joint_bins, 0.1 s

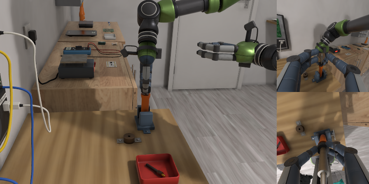R joints -11 13 65 41 -73 90, 519 -68 143, 0 0 -100, -1 -100 0, 20, tips 0 -20 144, 12 15 146, -12 19 147. L joints -40 -32 94 139 -33 -54, 357 -5 301, 93 -37 -2, -37 -93 -1, 22, tips 0 20 146, 12 -19 147, -12 -19 146. Torso joints 836. Camera 543 773 491, 0 -92 -40, -100 -1 4

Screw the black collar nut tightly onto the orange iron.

126 123 135 124 144 153 10 128 128 128 128 128 128 128 128 128 128 128 128 128 128 128 44 128 128 128 128 128 128 128 128 128 128
